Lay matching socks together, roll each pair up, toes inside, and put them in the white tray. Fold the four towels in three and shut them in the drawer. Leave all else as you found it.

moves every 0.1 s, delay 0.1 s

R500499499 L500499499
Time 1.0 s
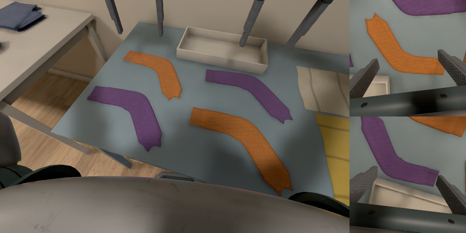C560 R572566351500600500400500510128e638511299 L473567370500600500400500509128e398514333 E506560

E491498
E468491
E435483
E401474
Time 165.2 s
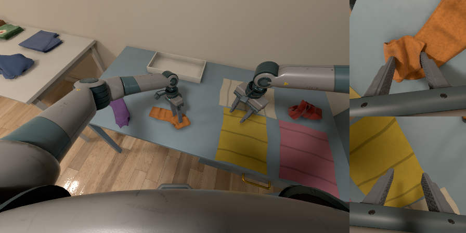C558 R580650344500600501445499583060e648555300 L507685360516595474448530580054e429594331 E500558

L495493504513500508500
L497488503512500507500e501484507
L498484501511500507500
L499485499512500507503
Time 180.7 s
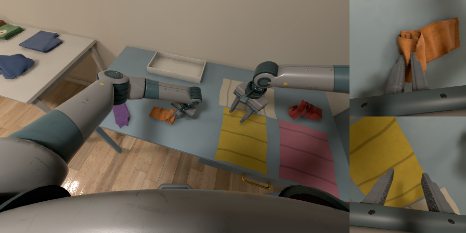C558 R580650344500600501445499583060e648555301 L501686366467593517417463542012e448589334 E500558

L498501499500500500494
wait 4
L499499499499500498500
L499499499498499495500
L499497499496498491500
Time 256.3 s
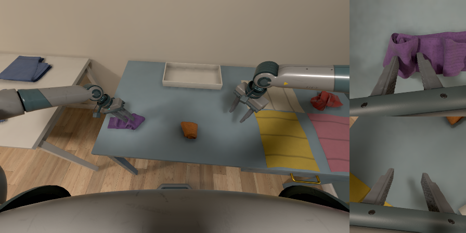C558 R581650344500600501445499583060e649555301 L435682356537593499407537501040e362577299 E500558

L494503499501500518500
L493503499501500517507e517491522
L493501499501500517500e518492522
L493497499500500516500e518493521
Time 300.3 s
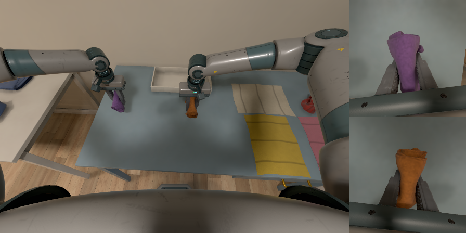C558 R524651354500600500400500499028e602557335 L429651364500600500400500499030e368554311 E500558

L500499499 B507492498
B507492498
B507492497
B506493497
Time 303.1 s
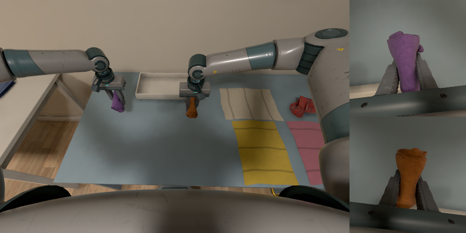C558 R524651354500600500400500499028e602557335 L429651364500600500400500499030e368554311 E500558

B504496499
B503496499
hold
hold
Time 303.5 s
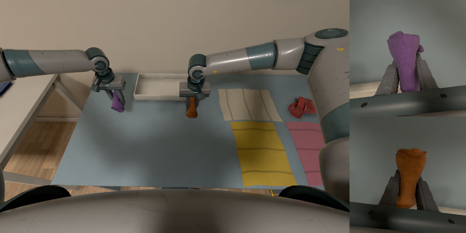C558 R524651354500600500400500499028e602557335 L429651364500600500400500499030e368554311 E500558

B501499499
B503497499
B504495499
B505494499
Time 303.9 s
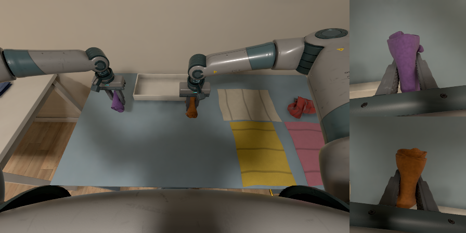C558 R524651355500600500400500499028e603557336 L429651364500600500400500499030e369554312 E500558

B506493498
B506494498
B505495498
B503497499
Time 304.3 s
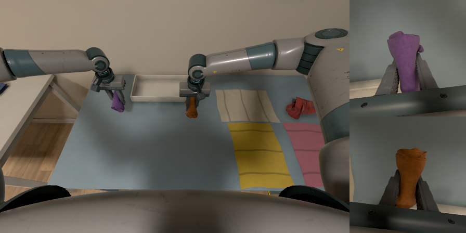C558 R524651354500600500400500499028e602557335 L429651364500600500400500499030e368554311 E500558

hold
hold
hold
hold
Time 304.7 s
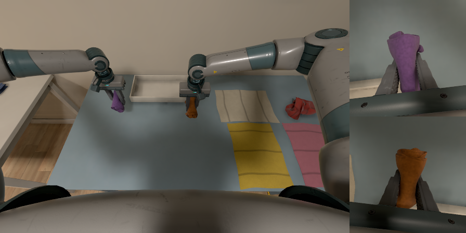C558 R524651354500600500400500499028e602557335 L429651364500600500400500499030e369554311 E500558

R499499508 L504498507
R496498518501500500500 L508497515501500500500
R492496531502500500500 L513496526502500500500
R490495541503500500500 L517495534503500500500
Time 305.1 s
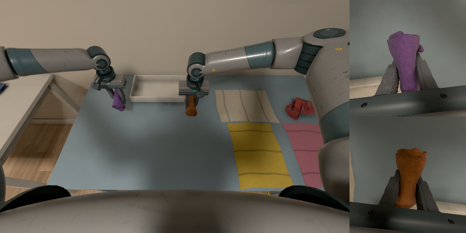C558 R523651358500600501400500499028e601557336 L430651367500600501400500499030e370554313 E500558

R488494548503501500500 L519494540503500500500
R488494551504501500500 L520493542503500500500
R487493551 L520493543504500500500e532500524
R487493551504500500500 L520493543504500500500e533500523
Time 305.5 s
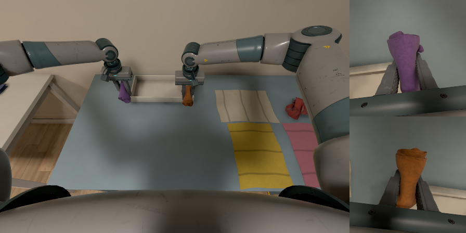C558 R519649374500600503400500499028e594556338 L436649380500600503400500499030e378555319 E500558

R488493551504500500500 L520493543504500500500e534500522
R488493551504500500500 L520493543504501500500
R487494551504500501500 L520493543504501500500
R487494551504500501500 L520493542504500500500
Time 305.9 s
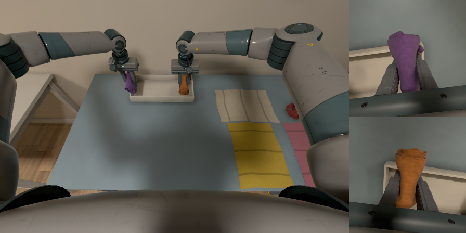C558 R514646391500600506400500499028e584556341 L442647395500600507400500499030e388554326 E500558

R487494551504500500500 L520493542504500501500
R488493550504501500500 L519493541504500501500
R490494542504501500500 L517494535
R492495532 L513495527503500500500
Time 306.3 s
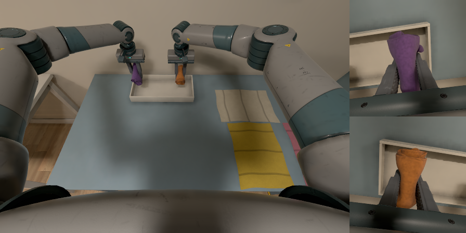C558 R509645408500600509400500500028e570558342 L449645409500599510400500500030e401556333 E500558

R496497518503500500500 L508496516e522502507
R498498508
hold
hold
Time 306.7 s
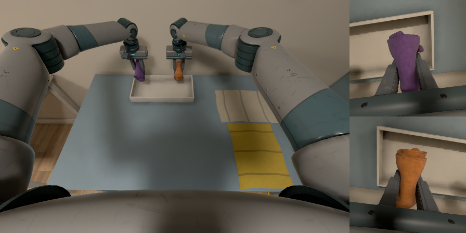C558 R508645415500599512400500500028e561560342 L451645415500599512400500500030e408557335 E500558

hold
hold
hold
hold
hold
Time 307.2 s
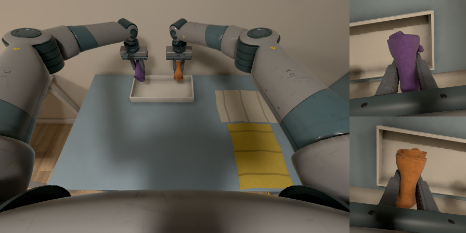C558 R507646415500599512400500500028e561560342 L451645415500599512400500500030e408557335 E500558

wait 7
R501501498e493506500 L501502498e506506502
R501507498e493512500 L501508498e506512502
R501516498e493519500 L501516498e506519502
R501524498e493526499 L501524499e506526502
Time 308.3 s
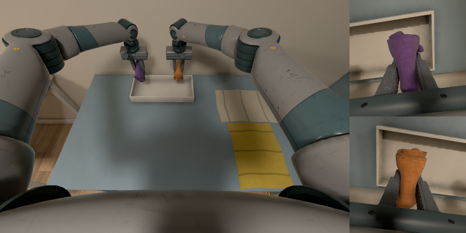C558 R507645415500599512400500500028e561559342 L451646415500599512400500500030e408557335 E500558

R501528499e492530499 L501527499e507530502
R501525499e493529499 L501525499e506528502
R501525498e493529499 L500525498e505528502
R501521498e494526500 L500521498e505526502
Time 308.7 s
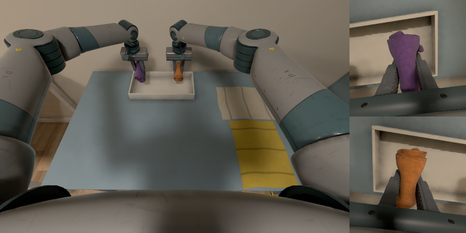C558 R507647415500599512400500500028e560559342 L451647415500599512400500500030e409557335 E500558

R501524497e494528500 L500524498e505529501
R501523498e494528500 L501523498e505528502
R501525498e494530499 L501525498e505529502
R501524499e494529499 L501524499e506528502
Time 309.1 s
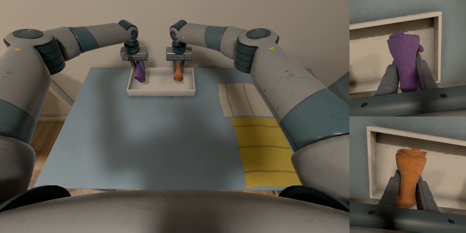C558 R507647415500599512400500500028e560559342 L451647415500599512400500500030e408557336 E500558

R501523498e494528499 L500523499e505527502
R501521498e494526500 L500521499e505527502
R501523498e494528500 L501523498e505528501
R501522499e494527500 L501522498e505528501
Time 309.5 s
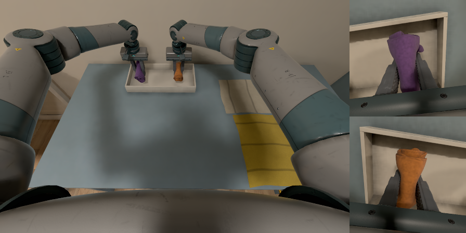C558 R507647415500599512400500500028e560559342 L451647415500599512400500500030e409556336 E500558

R501519498e495526500 L501519498e504525502
R501511498e495518500 L501511499e504518502
L500504499
hold
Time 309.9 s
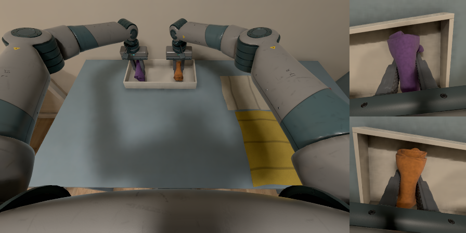C558 R507645415500599512400500500028e561559342 L451645415500599512400500500030e408557335 E500558

hold
hold
hold
hold
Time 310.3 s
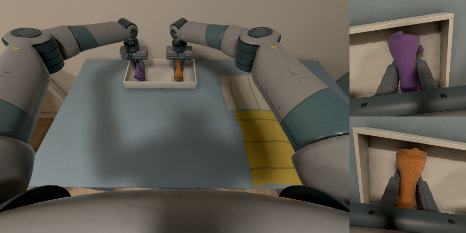C558 R508645415500599512400500500028e561559342 L451645415500599512400500500030e408557336 E500558

R501500499
R501502498 L501501498
R501504498 L501503498
R501505498 L501506498
R501506499 L501506499
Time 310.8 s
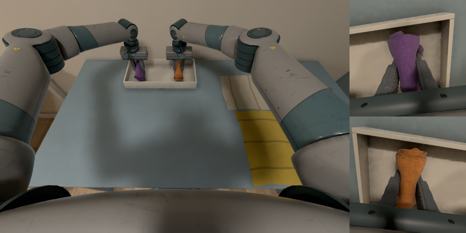C558 R507646415500599512400500500028e561560342 L451646415500599512400500500030e408557336 E500558

R501506499 L500507499
R501506498 L500506499
R501506498 L500506498
R501506498 L501505498
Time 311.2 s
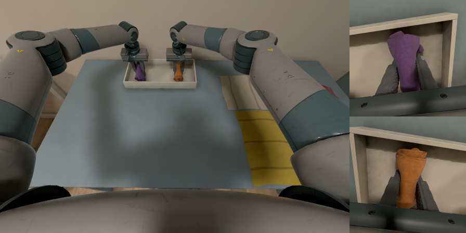C558 R508648416500599512400500500028e560561342 L451649415500599512400500500030e409559336 E500558

R501507498 L501506499
R501506498 L501506499
R501506499 L501506499
R501504499
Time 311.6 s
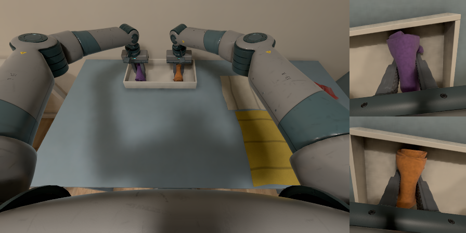C558 R508651415500599512400500500028e559563342 L451651415500599512400500500030e410561336 E500558

hold
L500500499
hold
hold
hold
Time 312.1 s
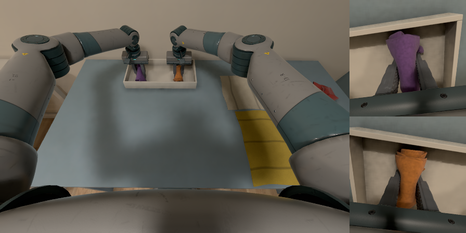C558 R508652416500599512400500500028e559564342 L451652415500599512400500500030e410561336 E500558

L501499498
hold
R500499498500500500508 L501499498500500500507
hold
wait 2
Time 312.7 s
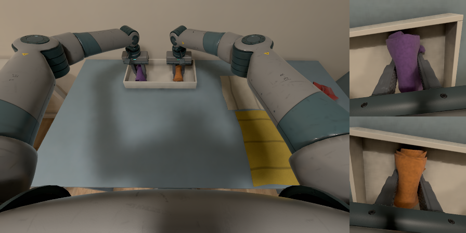C558 R507652416500599512400500500036e559564342 L451652415500599512400500500038e410561336 E500558

hold
hold
L500499499
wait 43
R501499499500500500508 L501499499500500500508
hold
hold
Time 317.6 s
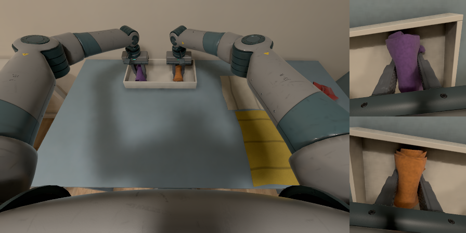C558 R507652416500599512400500500037e559564342 L451652415500599512400500500038e410562336 E500558

hold
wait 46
R501498498500500500508 L500499498500500500508
hold
R501499498
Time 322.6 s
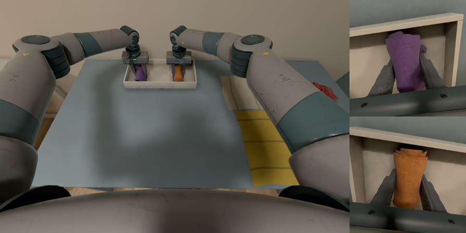C558 R507652416500599512400500500051e558564342 L451652415500599512400500500054e410562336 E500558

hold
R501499498501500500509 L501498499501500500508
hold
R501499498500500500508 L501499499500500501508
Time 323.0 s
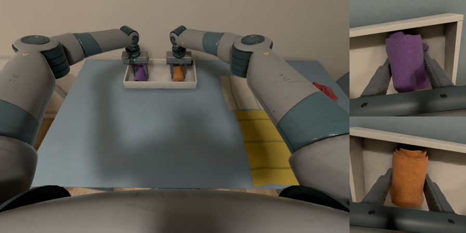C558 R507653415500599512400500500061e558564341 L451652415500599512400500500062e410562335 E500558

hold
R501499498500500500509 L501499498500500500508
hold
hold
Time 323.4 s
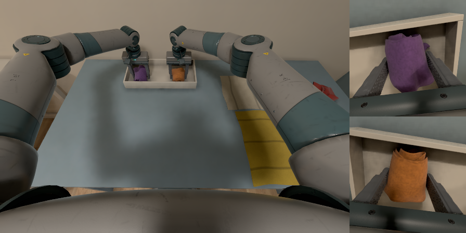C558 R507653415500599512400500500078e559564341 L451653415500599512400500500078e410562335 E500558

L500499499
hold
R501499499
hold
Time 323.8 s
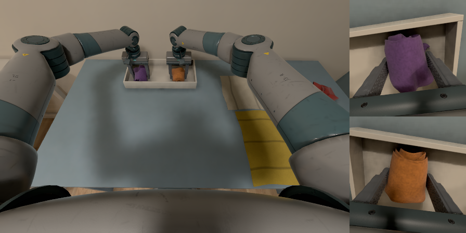C558 R507653415500599512400500500078e559564342 L451653415500599512400500500078e410562336 E500558

hold
hold
hold
hold
R501498498
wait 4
R501499498500500500504 L501498498500500500505
hold
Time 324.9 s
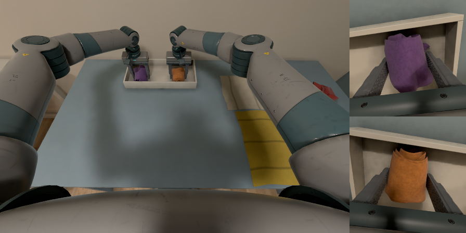C558 R507653415500599512400500500078e559564342 L451653415500599512400500500078e410562336 E500558

hold
hold
R501498498500500500509 L501499499500500500509
L500498499
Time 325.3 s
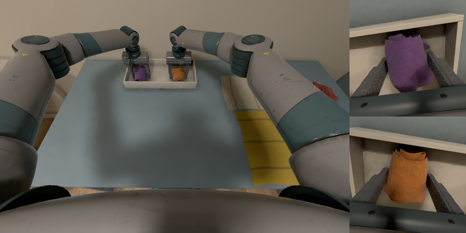C558 R508653415500599512400500500082e559564342 L451653415500599512400500500083e409562335 E500558

R500497498500500500504 L501497499500500500503
R500491498 L500491498
R500484497 L501483497
R501475496 L500475496
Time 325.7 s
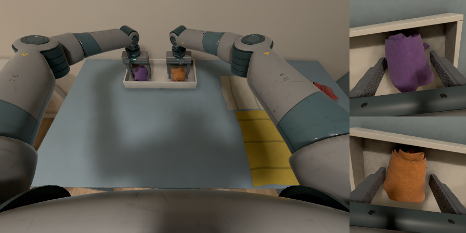C558 R507652415500599512400500500095e559563342 L451652415500599512400500500095e409561335 E500558

R502469495 L501469495e498482502
R502466494 L501466495
R501465494 L502464495
R502466492499500501500 L501465492499500501500
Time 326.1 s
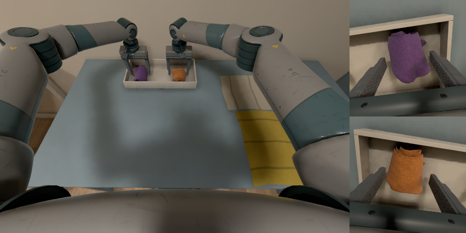C558 R508643414500599512400500500095e562558342 L451643414500599512400500500095e407555335 E500558

R503466489497500500500 L501466489497500501500
R503467485495500500500 L501467485496500500500
R503469480495499500500 L501469480494500500500
R505471477495499500500 L501471477494499500500
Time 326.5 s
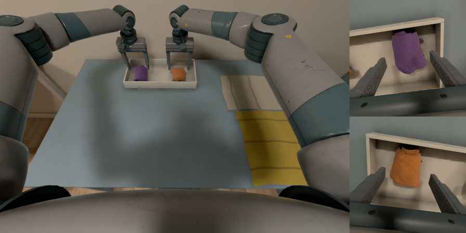C558 R508632412500599510400500500095e566551343 L451632412500599510400500500095e404549335 E500558

R506473475495499500500 L501473474494499500500
R506474474494500500500 L502473473495499500500
R506475473495500500500 L502475472495500500500e492486496
R504478476496500501500 L501479475e494486497
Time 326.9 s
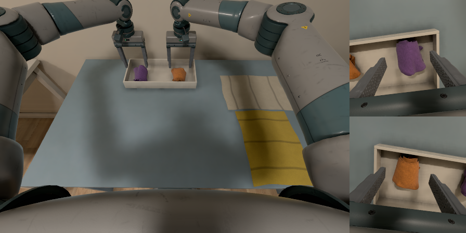C558 R509623404500600505400500499095e571545343 L452623404500600504400500499095e400544333 E500558

R504483480496500500500 L500483480497500500500
R503489487 L501489487
L501493493498500500500
hold
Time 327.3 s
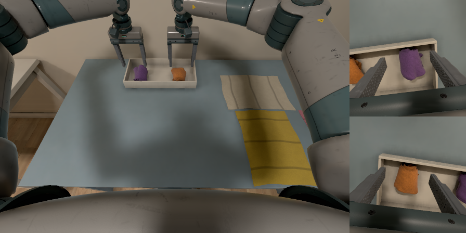C558 R510616398500600501400500499095e576541342 L452616397500600501400500499095e397539331 E500558

hold
hold
hold
B500499500
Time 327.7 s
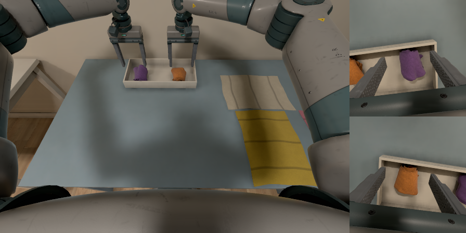C558 R511616397500600500400500499095e576541342 L452616397500600500400500499095e397539331 E500558

B498494500
B495486500
B491478500
B488470500
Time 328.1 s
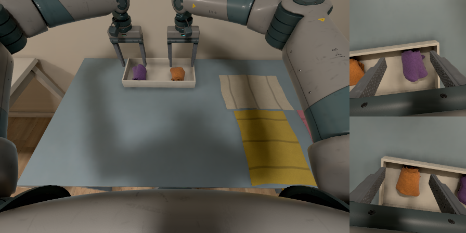C558 R511616397501600499400501499095e576541342 L452616396500600499400500499095e398539331 E500558

B485463501
B483456501
B480450501
B478445500
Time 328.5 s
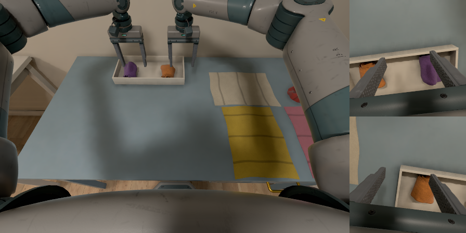C558 R511616397500600500400500499095e577541342 L452616396500600500400500499095e398538331 E500558

B477441500
B476437501
B474434501
B473433501
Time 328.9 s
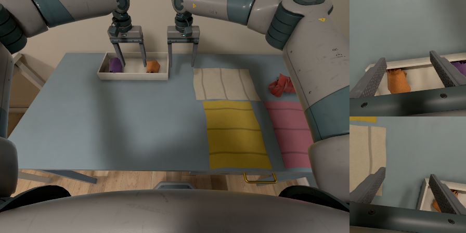C558 R511616397500600500400500499095e573541343 L452616396500600500400500499095e394539333 E500558

B473433501
B474433501
B474435500
B475437500
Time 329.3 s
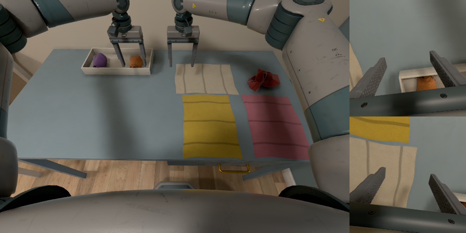C558 R511616397500600500400500499095e572541344 L452615397500600500400500499095e394539333 E500558

B477441501
B479445501
B480451500
B482456500
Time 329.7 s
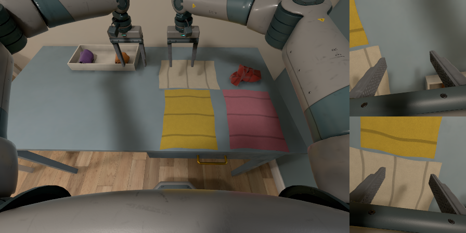C558 R510616397500600500400500499095e572541343 L452615397500600500400500499095e394539333 E500558

B485463501
B489471501
B492479500
B495486500
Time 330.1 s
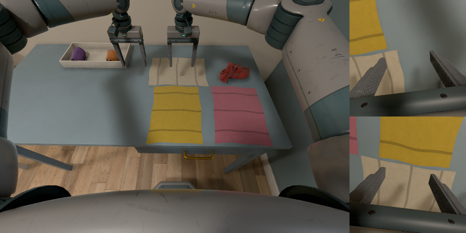C558 R510616397500600500400500499095e574541343 L451615397499600500400499499095e395539332 E500558

hold
hold
hold
hold
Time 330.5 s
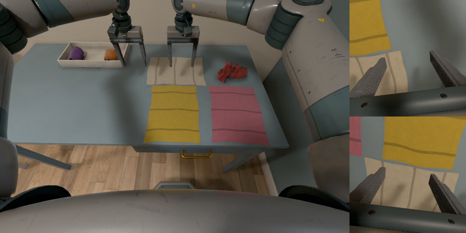C558 R511616397500600500400500499095e576541342 L452616397500600500400500499095e397539331 E500558

hold
hold
hold
hold
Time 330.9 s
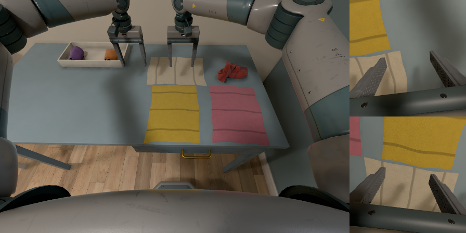C558 R511616397500600500400500499095e576541342 L452615397500600500400500499095e397539331 E500558

hold
hold
R501494498e497497501 L501494498e504497502
R501486498e497489501 L501486498e504489502
R501476499e496480501 L501475499e504479502
